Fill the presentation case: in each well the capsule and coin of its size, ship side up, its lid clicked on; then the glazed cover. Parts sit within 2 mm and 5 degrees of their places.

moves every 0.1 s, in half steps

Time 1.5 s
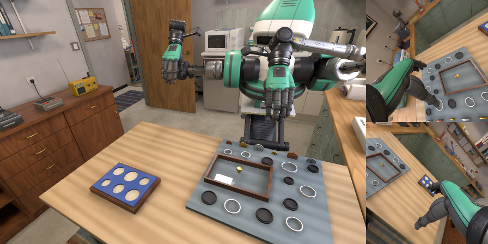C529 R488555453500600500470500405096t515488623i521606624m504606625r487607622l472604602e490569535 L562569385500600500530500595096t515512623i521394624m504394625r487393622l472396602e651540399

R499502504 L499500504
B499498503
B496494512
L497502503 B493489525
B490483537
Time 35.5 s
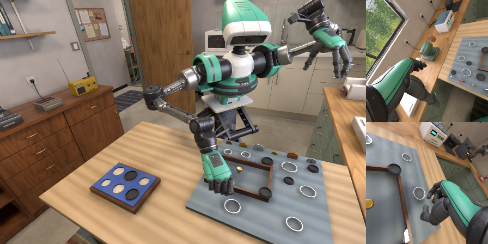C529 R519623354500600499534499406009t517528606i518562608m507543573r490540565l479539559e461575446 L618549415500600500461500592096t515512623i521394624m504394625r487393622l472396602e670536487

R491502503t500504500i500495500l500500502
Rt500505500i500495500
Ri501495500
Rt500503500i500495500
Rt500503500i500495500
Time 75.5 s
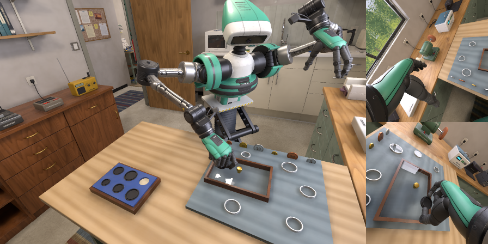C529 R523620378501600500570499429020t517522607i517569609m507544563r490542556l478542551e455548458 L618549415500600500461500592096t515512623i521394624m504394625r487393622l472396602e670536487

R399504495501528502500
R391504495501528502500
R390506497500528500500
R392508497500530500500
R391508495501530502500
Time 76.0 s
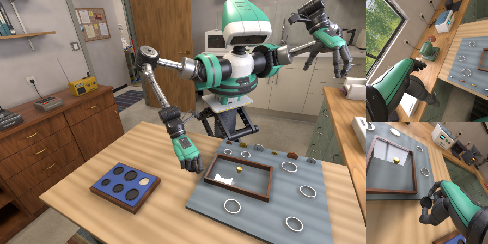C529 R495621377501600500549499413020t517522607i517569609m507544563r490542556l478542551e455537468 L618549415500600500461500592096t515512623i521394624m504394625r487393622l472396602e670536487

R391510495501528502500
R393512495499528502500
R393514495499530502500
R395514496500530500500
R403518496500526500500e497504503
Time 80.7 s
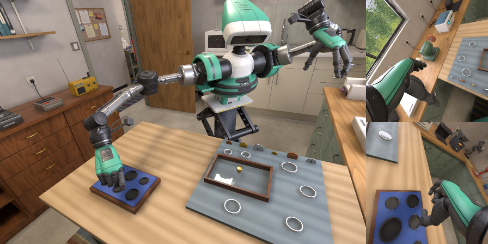C529 R437615361500600500547500411030t517516609i516579612m507544574r490540566l479539560e453562458 L618549415500600500461500592096t515512623i521394624m504394625r487393622l472396602e670536487

Rt497477515i499522513
Rt498477507i500516505
Rt499486501
Rt500494500i501505499
Rt500497500
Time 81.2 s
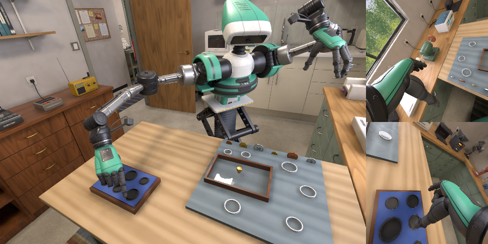C529 R437615361500600500547500411069t516489623i515603624m507544574r490540566l479539560e453562458 L618549415500600500461500592096t515512623i521394624m504394625r487393622l472396602e670536487

hold
hold
R525500505500492500500t500508501i500495501
R552498509499482502500t499513502i499489502
R579498515499474502500t499514501i499488501
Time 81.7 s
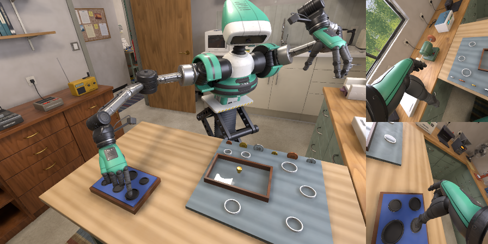C529 R440615361500600500550500413066t515491624i515602625m507544574r490540566l479539560e452560460 L618549415500600500461500592096t515512623i521394624m504394625r487393622l472396602e670536487

R594500520498468501500i500487500
R606502521498464499500i500489500
R609502520498462499500i500488500
R609500520500462500500t500502498i500488500
R609500520500462500500t500508499i500488500
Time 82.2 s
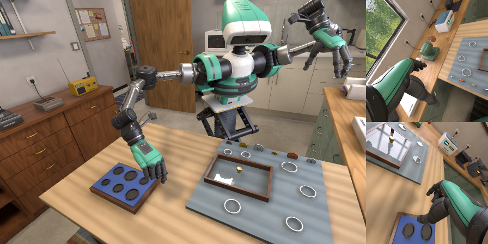C529 R469614366498600498576500435042t515504625i515579625m507544574r490540566l479539560e451557463 L618549415500600500461500592096t515512623i521394624m504394625r487393622l472396602e670536487

R609502520498464499500t500511500i500488500
R609504520498464499500t500512500i500488500
R609504520498462499500t500511500i500489500
R609504520498462499500t500510500i500494500
R609502520498464499500t500510500i500497500
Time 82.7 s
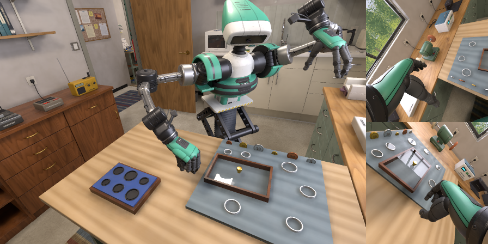C529 R495615371498600496592500462019t515520624i515563626m507544574r490540566l479539560e453561459 L618549415500600500461500592096t515512623i521394624m504394625r487393622l472396602e670536487

R609502520498464499500t500511500i500499500
R609504520498464499500t501502499i501496499l500500499
R607506519498464499500t501505499i501492498m500500498r500501498l500501498
R607504519496462499500t500503500i500501500m499500500r500501500l500501500
R609504520496462499500t500503500i500499500
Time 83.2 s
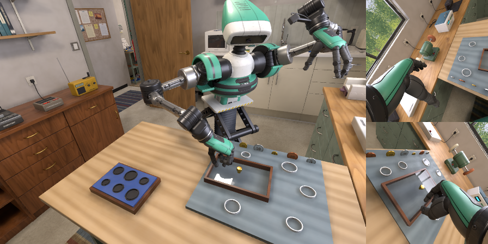C529 R527615376500600493600500498004t515531624i516557624m506544573r490541565l479540559e460571447 L618549415500600500461500592096t515512623i521394624m504394625r487393622l472396602e670536487

R609504520498464499500t500506499i500496499m500500498r500500498l500500499
R606506521498464499500t500499500i500502500m500500501r500499500l500499500
R606506521498464499500t499499501m500500501
R607506519496464499500i499505501e570528446
R607506519496464499500e576522447
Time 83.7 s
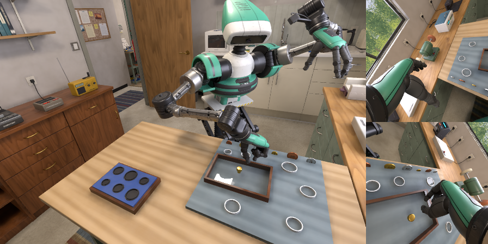C529 R553616381503600492596500529005t515532624i516560625m506544574r490540565l479539559e476581433 L618549415500600500461500592096t515512623i521394624m504394625r487393622l472396602e670536487

R607508519498462499500t500501500e583520452
R609508520499462498500
R609508520497464497500
R607510519497464497500
R604512521498464499500
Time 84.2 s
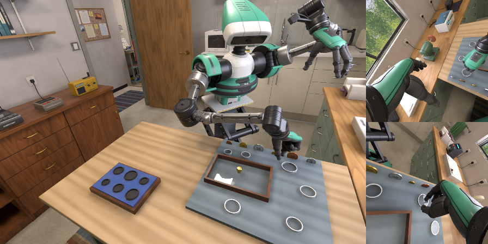C529 R585618386507599491578500562005t515533624i516561625m506544574r490540566l478539559e500586421 L618549415500600500461500592096t515512623i521394624m504394625r487393622l472396602e670536487

R607512519498464499500
R605512519497464497500e612488489
R597514518497466497500e606484496
R583516516497472497500e598484502
R561522512499478498500
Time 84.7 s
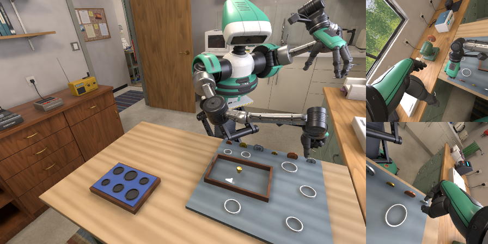C529 R612622391511599493555500583005t515533624i516561625m506544574r490540566l478539559e529584419 L618549415500600500461500592096t515512623i521394624m504394625r487393622l472396602e670536487

R542518506499484498500
R522516504498492499500
R510508501498496499500
hold
hold
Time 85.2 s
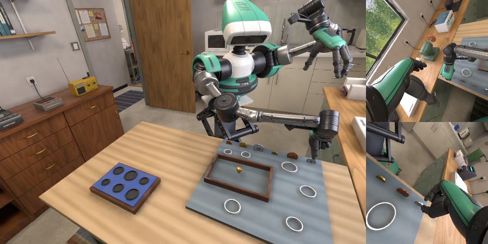C529 R618624391512599493548500588005t515533624i516561625m506544574r490540566l478539559e538583421 L618549415500600500461500592096t515512623i521394624m504394625r487393622l472396602e670536487

hold
R500514500
R502528501
R502530501
R502522501500498500500
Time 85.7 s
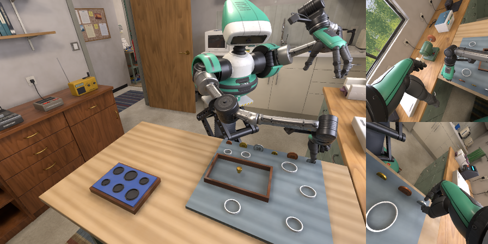C529 R618628391512599493548500588005t515533624i516561625m506544574r490540566l478539559e538585421 L618549415500600500461500592096t515512623i521394624m504394625r487393622l472396602e670536487

R500514500
hold
hold
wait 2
Rt500505500i500496500
hold
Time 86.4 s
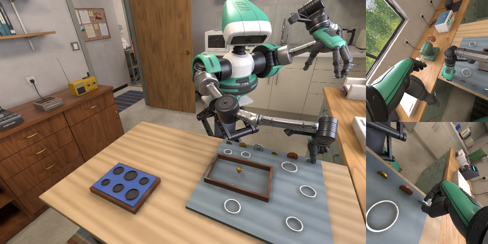C529 R618630391513599493547500588001t515535625i516559625m506544574r490540566l478539559e539585421 L618549415500600500461500592096t515512623i521394624m504394625r487393622l472396602e670536487

Rt500505500i500496500
Rt500505500i500496500
Rt500505500i500496500
Ri500495500
R499498502t501504499i501496499
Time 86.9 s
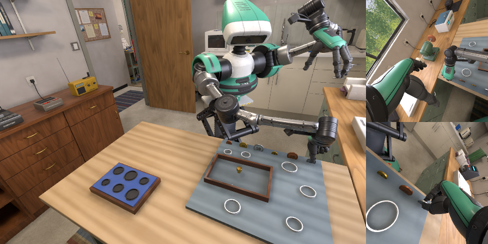C529 R618630391513599493547500588000t515539625i516555626m506544574r490540566l478539559e539585421 L618549415500600500461500592096t515512623i521394624m504394625r487393622l472396602e670536487

R498492501t501508497i501492497m500500498r500501498l500501499
R498472499500502500500t501513495i502489495m500500497r500500497l501500497
R490452499502506499500m500500497r500500497l501501497
R456448495507518498500t501513495i502488495m500500497r500500497
R419458491509530497500m500500497r500500497l501501498e394508485
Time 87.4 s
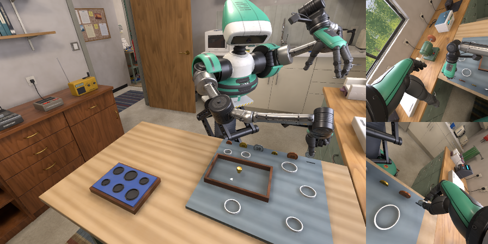C529 R612620391513599495555497583000t515541624i516555625m506544570r490540562l479540556e533584420 L618549415500600500461500592096t515512623i521394624m504394625r487393622l472396602e670536487

R395470488512536495500t502512496m500500497r500500497l500500498e371514493
R387478487512536493500e369514507
R387486487512536493500m500500497r500501497l500500498e373514519
R389488488512538493500e376508530
R387492487511538491500i502488496m500500497l500501498e380502539
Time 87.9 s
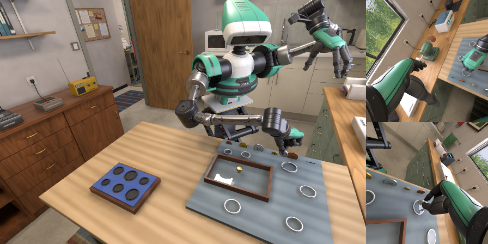C529 R586615388518598499577487562000t515541624i516555625m506544566r491541558l479540553e499587423 L618549415500600500461500592096t515512623i521394624m504394625r487393622l472396602e670536487

R387492487511536491500m500500497r499501498e386492547
R387496487511536491500e392484554
R387498487509536490500e396476563
R387498487507536490500m500501499r500502499l500501499e402464569
R386498489507536490500e412450572
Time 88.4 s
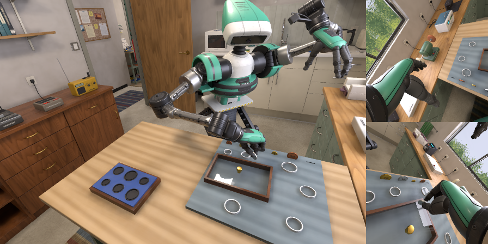C529 R553613384528596498592474528000t515541624i516555626m506545563r490543556l478542551e470582438 L618549415500600500461500592096t515512623i521394624m504394625r487393622l472396602e670536487

R386500489505536489500e422436573
R386502489505536489500
R386502489506536487500
R390502490503536488500
R405502491501530490500
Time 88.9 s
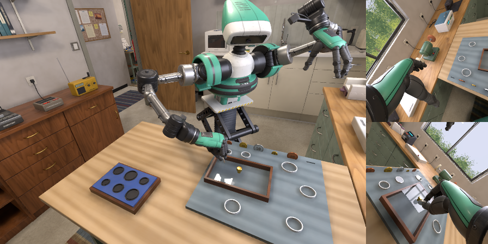C529 R526612382536593492593464499000t515541624i516555626m506545563r490543556l478542551e454560457 L618549415500600500461500592096t515512623i521394624m504394625r487393622l472396602e670536487

R419502491500526492500e486460540
R428504491502524492500e484496539
R429502494500524492500e482516540
R425504494500524492500e483522545
R422506496500526492500e485524544
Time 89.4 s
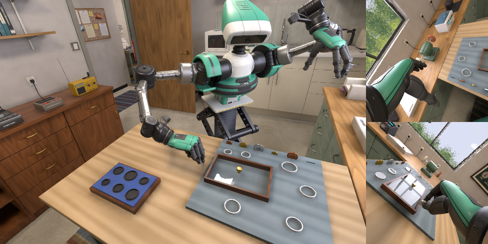C529 R503612379541589482586456475000t515541624i516555626m506545563r490543556l478542551e449558468 L618549415500600500461500592096t515512623i521394624m504394625r487393622l472396602e670536487

R411508492498530491500e486530548
R398506491497534489500e487534552
R390508490497536489500e490540549
R388508490495536488500e494538542
R390510490495536488500e497538539
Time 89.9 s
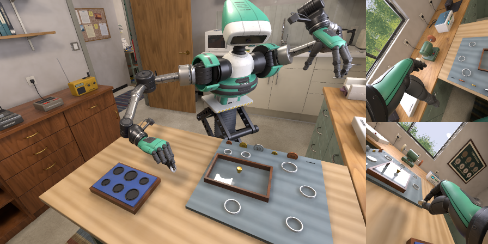C529 R478613376542585467571447454000t515541624i516555626m506545563r490543556l478542551e447567481 L618549415500600500461500592096t515512623i521394624m504394625r487393622l472396602e670536487

R390512490495536490500e499540533
R391508488493536489500e502542528 Le499496502
R390512490492538491500e506550523
R390514490492538491500e509558517
R392516491490538493500e513560512
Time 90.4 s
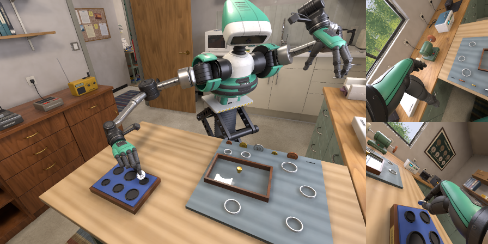C529 R446616373535577447544437436000t515541624i516555626m506545563r490543556l478542551e448580487 L618549415500600500461500592096t515512623i521394624m504394625r487393622l472396602e670536487

R400522491490534493500e517564499
R411524490491532495500e519562491
R433528493493526496500e519552491
R456528495494520498500e516540494
R478520498e511522497
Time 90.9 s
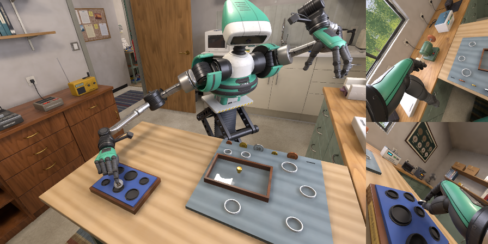C529 R427623371525572435525431433000t515541624i516555626m506545563r490543556l478542551e453595485 L618549415500600500461500592096t515512623i521394624m504394625r487393622l472396602e670536487

hold
R499500502500502500500
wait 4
R500502500
hold
hold
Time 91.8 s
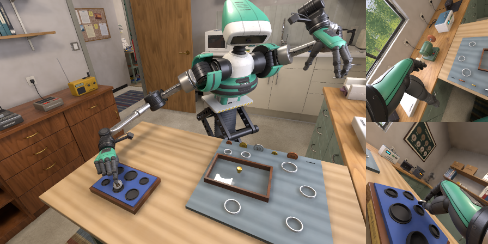C529 R427623371524572435525431432000t515541624i516555626m506545563r490543556l478542551e453596485 L618549415500600500461500592096t515512623i521394624m504394625r487393622l472396602e670536487

R495510503
R492516506t503512496i502487495
R494518505
R500514500
R502510494
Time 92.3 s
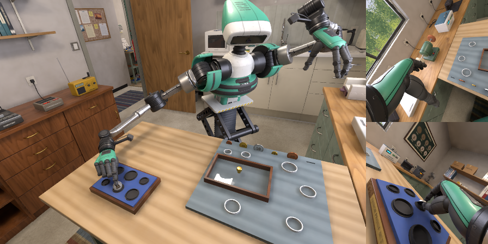C529 R426626372524572435525431432000t515541624i516554626m506545563r490543556l478542551e454597485 L618549415500600500461500592096t515512623i521394624m504394625r487393622l472396602e670536487

R502504492
hold
hold
hold
Rt501506498i501494498
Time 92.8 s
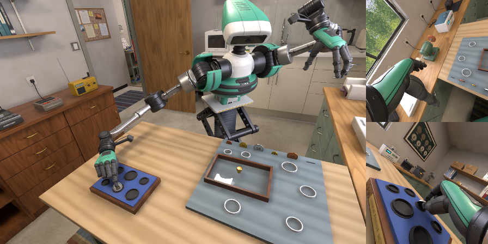C529 R426626371524572435525430432000t515541624i516555626m506545563r490543556l478542551e454597484 L618549415500600500461500592096t515512623i521394624m504394625r487393622l472396602e670536487

Rt499500500i500499500
Rt500499500i500501500
Rt500499500i500501500
Rt501498500i500502500
Rt501498500i500503500
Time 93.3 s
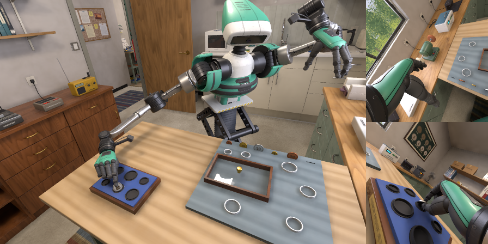C529 R426626371524572435525431432000t515538625i516557626m506545563r490543556l478542551e454597484 L618549415500600500461500592096t515512623i521394624m504394625r487393622l472396602e670536487

Rt500493499i499506499m500498503r500498504l501498502
Rt500495500i499505500m500499503l501498503
Rt500495500i499503500m500499507r500498507l500498506
Rt500496500m500500505
Rt500495501r500500504l500499503
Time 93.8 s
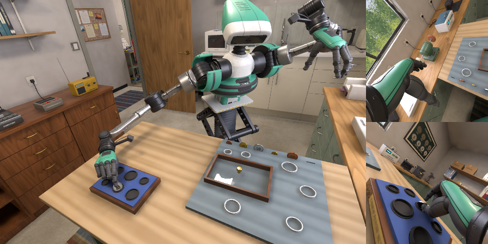C529 R426626371524572435525431432003t515535624i515562626m506544570r490541563l478539557e454597484 L618549415500600500461500592096t515512623i521394624m504394625r487393622l472396602e670536487

R500502500t500495501m500500502r500500502l501500502
R500500500m500500502r500500502l501500502
R500496500t500495501m500500502
R499494502t500495501m500500502r500500501l500500501
R498492506m500500502
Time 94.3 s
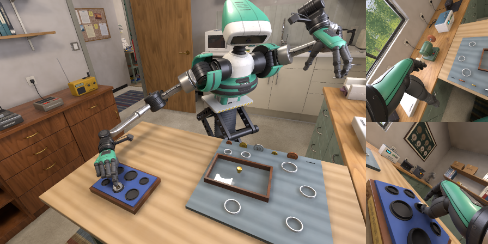C529 R426625371524572435525431432007t515531624i515562626m506543573r490541565l479539559e454596484 L618549415500600500461500592096t515512623i521394624m504394625r487393622l472396602e670536487

R495492511m500500502
R494490515t501500500
R502484513500498500500t500503500e499504510
R512472508502494501500e499500510
R536472506504486501500e495492509
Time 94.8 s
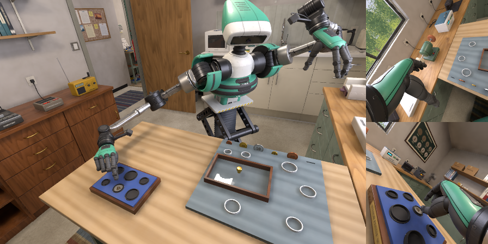C529 R427619374526573436527431432006t515532625i515562626m506543574r490541566l479539559e453597487 L618549415500600500461500592096t515512623i521394624m504394625r487393622l472396602e670536487

R569484508507474504500e491482508
R590494512509466505500
R599500513511462505500
R600500513510462507500
R599500513510462507500
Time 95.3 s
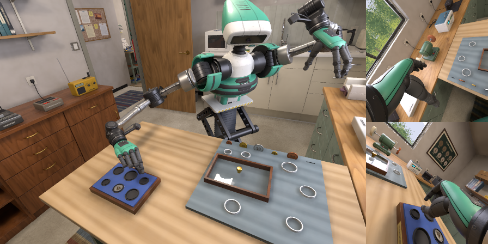C529 R452618377539579453551439439005t515532625i515562626m506543574r490541566l479539559e452592489 L618549415500600500461500592096t515512623i521394624m504394625r487393622l472396602e670535487

R599500513510462507500
R600500513510460509500
R600500513508462509500
R600500513508462509500
R600502513507462511500
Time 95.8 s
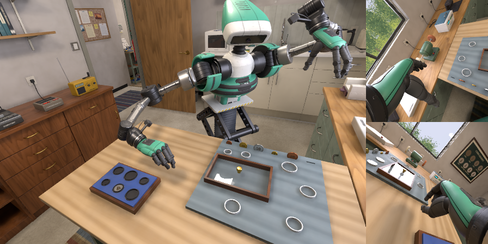C529 R479618381544586475575449457005t515532625i515562626m506543574r490541566l479539559e450587484 L618549415500600500461500592096t515512623i521394624m504394625r487393622l472396602e670535487

R599502513505462510500
R600502513505462510500
R600500513503464511500
R600500513503464511500
R600502513503462511500
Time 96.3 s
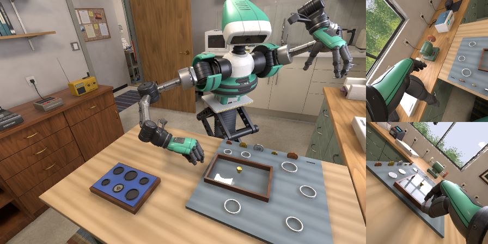C529 R503618385540591491589459481005t515532625i515562626m506543574r490541566l479539559e450579472 L618549415500600500461500592096t515512623i521394624m504394625r487393622l472396602e670535487

R600502513501462511500
R600502515501464511500
R602502516500464513500
R602502516499464512500e539450424
R602502514497464512500e546466424 Le499502496
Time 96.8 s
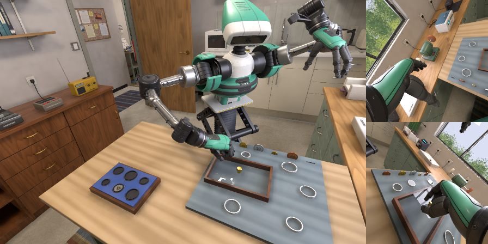C529 R530618388530595504594469513005t515532625i515562626m506543574r490541566l479539559e456565452 L618549415500600500461500592096t515512623i521394624m504394625r487393622l472396602e670536487

R602504516497462510500e553478426
R604504516497462510500e564480425
R602502514495464511500e569480429
R602502516495464511500e579476432
R599506517493464510500
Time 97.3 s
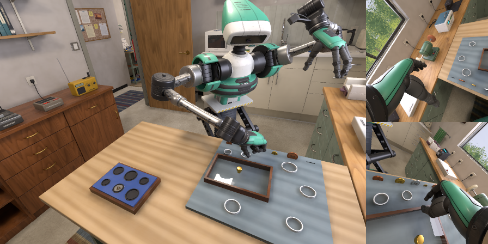C529 R560619393516598510585481549005t515532625i515562626m506543574r490541566l479539559e474559432 L618549415500600500461500592096t515512623i521394624m504394625r487393622l472396602e670536487

R602502516493464508500
R602506516493464508500
R602504516491464508500
R601506518489462509500
R599508517489464507500
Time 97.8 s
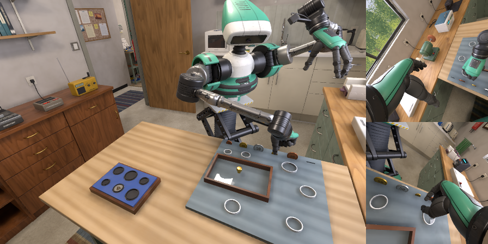C529 R587620397504600506565493576005t515532625i515562626m506543574r490541566l479539559e501558419 L618549415500600500461500592096t515512623i521394624m504394625r487393622l472396602e670535487

R594510515490466505500
R578510513490472505500e598496492
R559510511493478504500
R538508507496486501500
R518506503498494499500
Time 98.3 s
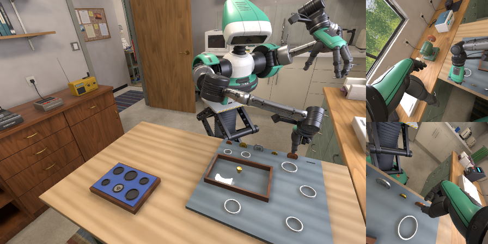C529 R603622399500600501548499588005t515532625i515562626m506543574r490541566l479539559e524559416 L618549415500600500461500592096t515512623i521394624m504394625r487393622l472396602e670536487

R504504501498498499500
R500502500
hold
hold
hold
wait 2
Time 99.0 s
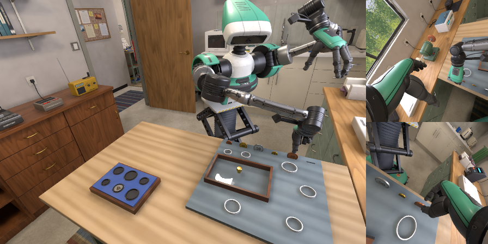C529 R604622399500600500548500588005t515532625i515562626m506543574r490541566l479539559e525559416 L618549415500600500461500592096t515512623i521394624m504394625r487393622l472396602e670536487

R500514500
R502528501
R502530501
R502522501
R502512501
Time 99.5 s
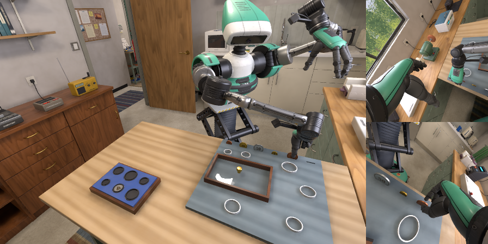C529 R604627399500600500548500588005t515532625i515562626m506543574r490541566l479539559e526562416 L618549415500600500461500592096t515512623i521394624m504394625r487393622l472396602e670536487

hold
R499504502
hold
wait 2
Rt500506500i501494500
hold
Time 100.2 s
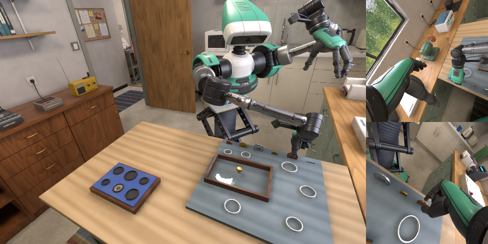C529 R604628399500600500548500588004t515533625i515560626m506543574r490541566l479539559e526562416 L618549415500600500461500592096t515512623i521394624m504394625r487393622l472396602e670536487

R498502499t500506500i501494500
Rt500506500i501494500
hold
Rt501505498i501495498m500500499
Rt501509496i501491496m500500497r500500497l500501498
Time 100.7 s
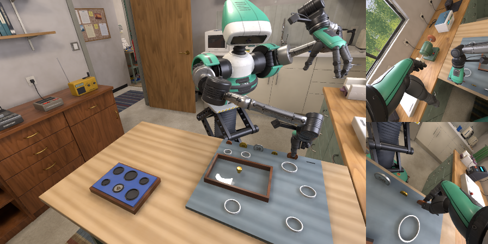C529 R604628399500600500548500588000t515539625i517555626m506543574r490541566l479539559e526562416 L618549415500600500461500592096t515512623i521394624m504394625r487393622l472396602e670536487

Rt501512495i501489495l501500497
R499498502i502489495m500500497r500500497l501501497
R499494502t501512496i502488496m500500497r500500497l501501498
R500480500500502500500m500500497l500500498
R498460499500504500500m500500497r500500497l500500498e489476501
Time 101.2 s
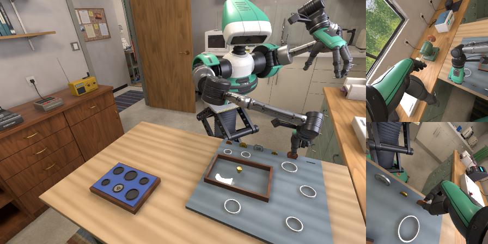C529 R604626399500600500548500588000t515540624i516554626m507544569r490541561l479540555e525561416 L618549415500600500461500592096t515512623i521394624m504394625r487393622l472396602e670536487

R479450494502512499500e466468500
R448454487507526496500i502488495m500500497r500501497l500501498e427472501
R424464482511534493500e400482506
R414476481511536493500t502512496m500500497r500501498l500501498e392492514
R412482480509538492500e391498522
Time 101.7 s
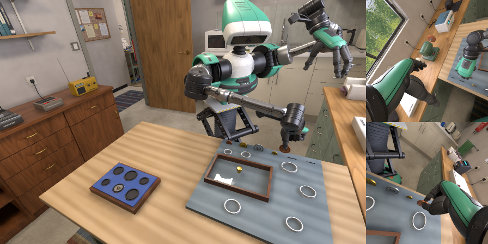C529 R590615396505600505567493574000t515540624i516554625m507544565r490542557l478541552e506555418 L618549415500600500461500592096t515512623i521394624m504394625r487393622l472396602e670536487

R412488480509538492500m500501498r499501498l500501498e395502529
R412490480509536492500e402506536
R410492480507536492500e403510544
R410494480507536490500e410512549
R410494480507536490500
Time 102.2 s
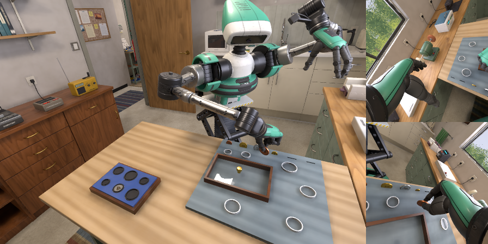C529 R566612391516598508587482547000t515540624i516554625m507545563r490542556l478542551e479558428 L618549415500600500461500592096t515512623i521394624m504394625r487393622l472396602e670535487

R411498482505536489500
R411496482503536488500
R411496482503536490500
R410498481503536490500
R410500480503538488500
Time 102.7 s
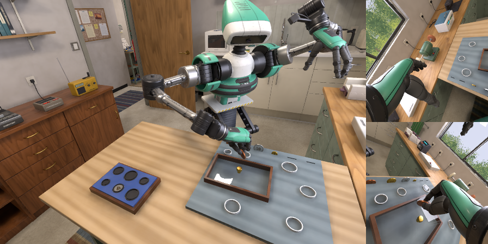C529 R545610386527596504594472518000t515540624i516554625m507545563r490542556l478542551e461563445 L618549415500600500461500592096t515512623i521394624m504394625r487393622l472396602e670536487

R411502482501536488500
R411502482499536489500
R411502482499536489500
R411502482499536489500e475522563
R411502482499536489500e479524563
